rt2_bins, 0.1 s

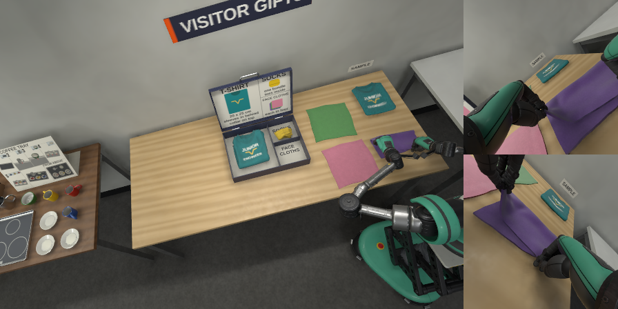R 475 -61 814, 3 -1 -100, 100 8 3, 0, tips 13 55 120, 22 48 125, 3 45 125, -13 47 122, -27 49 109. L 540 109 866, 39 -10 -92, -89 20 -40, 0, tips 14 -42 124, 21 -49 125, 4 -45 123, -13 -47 122, -27 -49 109. Base. Camera -54 878 2270, 48 4 -87, -21 -96 -16

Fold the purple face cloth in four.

0 128 128 128 128 128 128 255 128 128 128 128 128 128 128 128 128 128 128 128 128 128 128 124 129 124 127 124 128 255 128 128 128 128 128 128 128 128 128 128 128 128 128 128 128 128 128 128
